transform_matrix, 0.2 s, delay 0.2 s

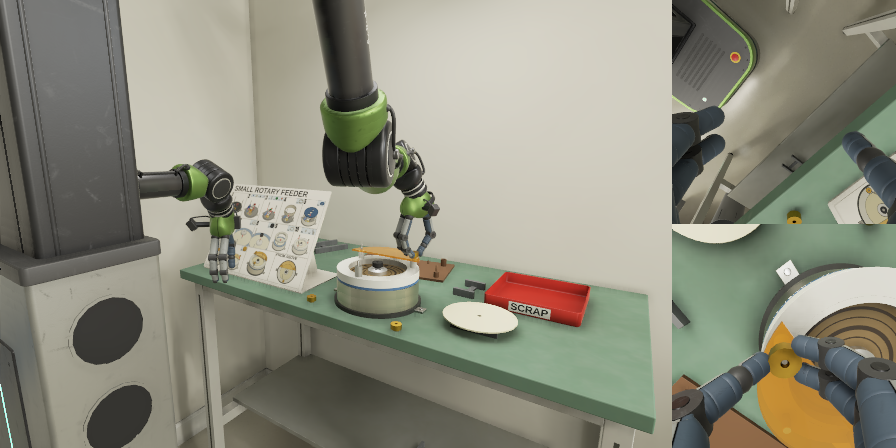R 629 -85 136, -6 2 -100, -87 49 6, 14, tips 0 -18 145, 12 14 146, -12 14 146. L 329 274 102, 0 0 -100, 81 59 0, 88, tips 0 53 146, 12 -52 147, -12 -52 147. Base. Camera -274 -501 409, 79 58 -20, 59 -81 -1
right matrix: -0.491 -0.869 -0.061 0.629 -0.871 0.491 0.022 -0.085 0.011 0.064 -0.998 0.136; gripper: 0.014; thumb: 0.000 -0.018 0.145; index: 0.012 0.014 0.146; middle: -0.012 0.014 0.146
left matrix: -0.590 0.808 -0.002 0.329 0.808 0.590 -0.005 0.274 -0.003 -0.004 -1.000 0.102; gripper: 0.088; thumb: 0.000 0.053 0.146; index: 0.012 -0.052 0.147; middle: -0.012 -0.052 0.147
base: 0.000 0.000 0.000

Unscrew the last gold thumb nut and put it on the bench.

right matrix: -0.088 -0.995 -0.044 0.630 -0.996 0.088 0.000 -0.085 0.004 0.044 -0.999 0.137; gripper: 0.000; thumb: 0.000 -0.009 0.142; index: 0.012 0.007 0.143; middle: -0.012 0.008 0.144
left matrix: -0.590 0.808 -0.001 0.329 0.808 0.590 -0.004 0.274 -0.003 -0.003 -1.000 0.102; gripper: 0.089; thumb: 0.000 0.054 0.146; middle: -0.012 -0.052 0.146
